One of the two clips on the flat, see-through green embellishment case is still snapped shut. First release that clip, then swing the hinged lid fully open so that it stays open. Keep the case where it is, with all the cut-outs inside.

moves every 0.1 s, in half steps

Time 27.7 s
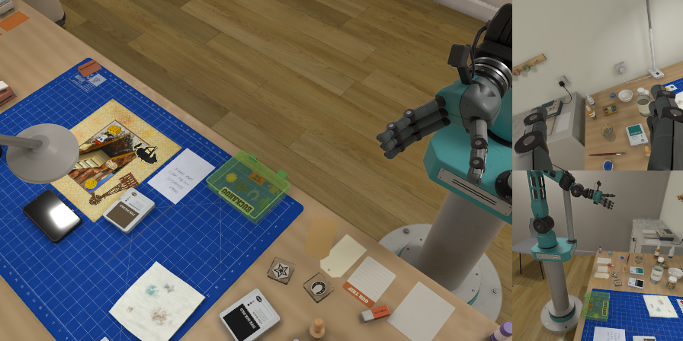C554 R549628342436525427435532568106t500436622i519562623m500562623r481562623

hold
R492508503504500502500t500503500i500496500m500496500r500496500
R479520505508500504500t500507500i500493500m500493500r500493500
R464538511516500509500t500510500i500490500m500490500r500490500
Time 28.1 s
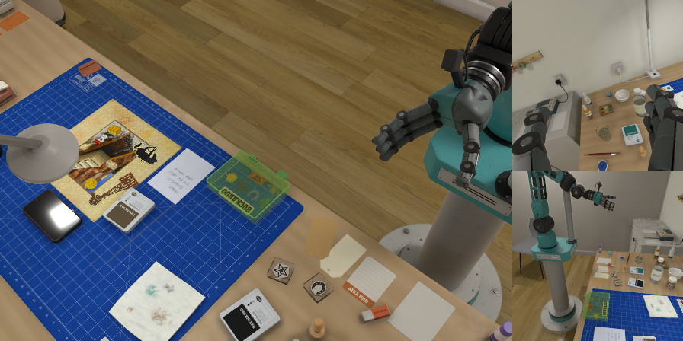C554 R546631342435526428434528570101t500441622i519557624m500557624r481557624

R450552515521498512500t500511499i500490499m500490499r500490499
R438564523525498515500t500509499i500490499m500490499r500490499
R432572532527498515500t500508500i500490500m500490500r500490500
R431576538530498516500t500506500i500489500m500489500r500489500
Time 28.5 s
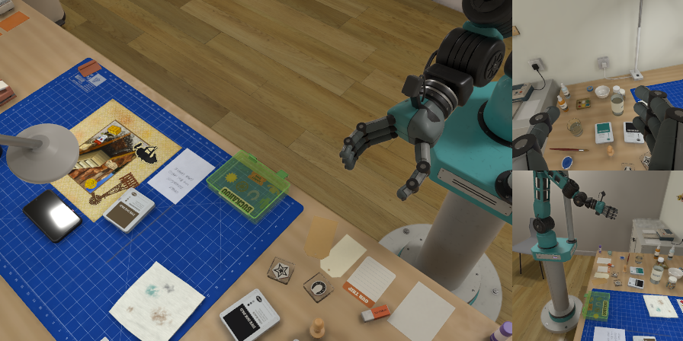C554 R533646348433532433431507572079t500451622i519545623m500545623r481545623

R432576542527498515500t500506500i500488500m500488500r500488500
R438574548526498513500t500507500i500488500m500488500r500488500
R440574554526498513500t500508499i500488500m500488500r500488500
R444572556525498512500t500509499i500488500m500488500r500488500
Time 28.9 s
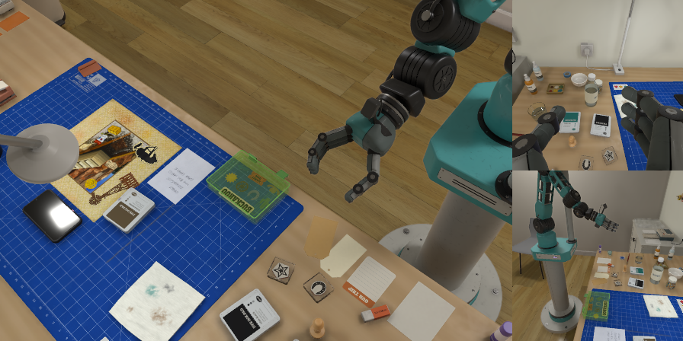C554 R520662359431538439430486570058t500458622i519531623m500531623r481531623

R446574559524498510500t500510500i500488500m500488500r500488500
R449572564522500511500t500510500i500489500m500489500r500489500
R452572567522500511500t500510500i500495500m500495500r500495500
R458572570522500511500t500510500i500496500m500496500r500496500
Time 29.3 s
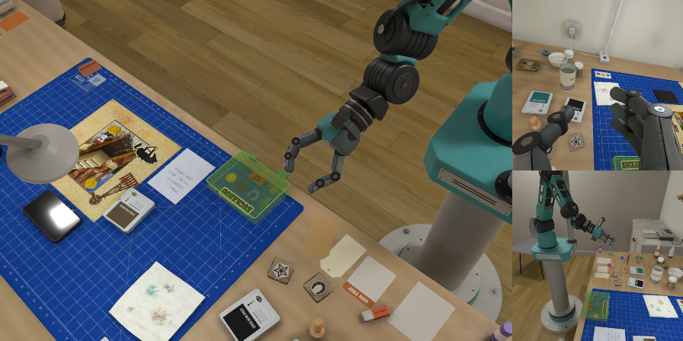C554 R509677372428542445431469566037t500468622i519520623m500520623r481520623

R461572573521500510500t500511500
R465570575521500510500t500506500i500499500m500499500r500499500
R469570578521500510500t500509498i500494499m500494499r500494499
R475570580520502508500t500502500i500499500m500499500r500499500
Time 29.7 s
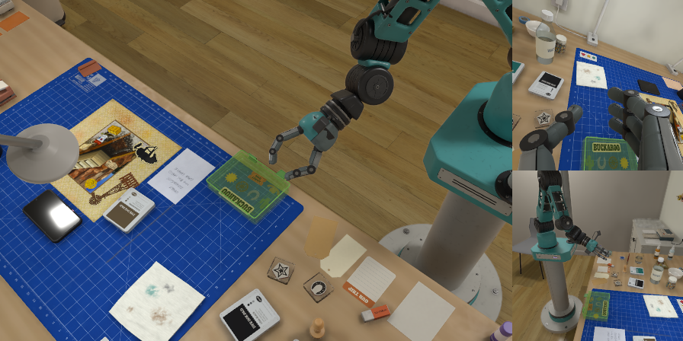C554 R502692389425545452434454560025t500477621i519517623m500517623r481517623

R479568582520502508500t500504500
R483568585520502508500t500506498i500498499m500498499r500498499
R486568585520504508500t500517494i500492497m500492497r500492497
R491566586519504506500t500501500i500501500m500501500r500501500
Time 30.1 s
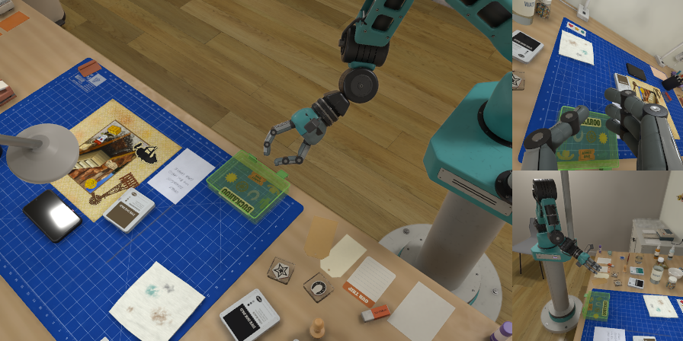C554 R498707407421547460438443554012t500486619i519513621m500513621r481513621

R496566586519504506500
R501564587519504506500t500494503
R506564586519506506500
R508560582518506505500
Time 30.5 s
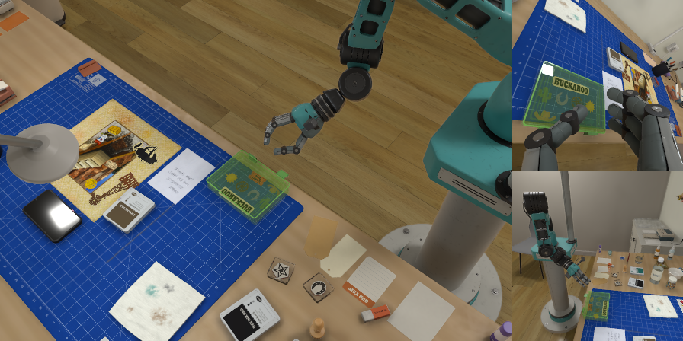C554 R499721426418549470443433547021t500481621i519517623m500517623r481517623

R511554572517506503500
R511540555514504503500
R509528538510502500500
R505516521
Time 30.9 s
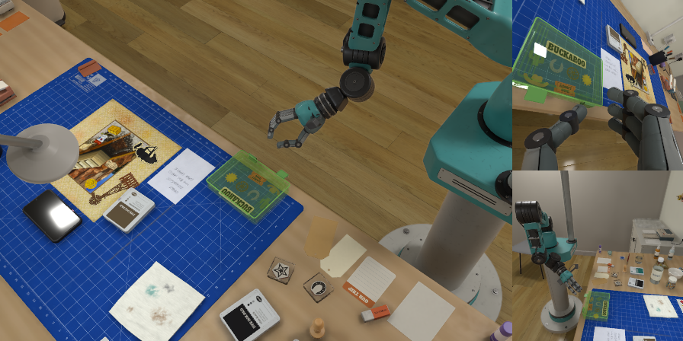C554 R501728436417550476444428542022t500481622i519517623m500517623r481517623

hold
hold
hold
hold
R495512506
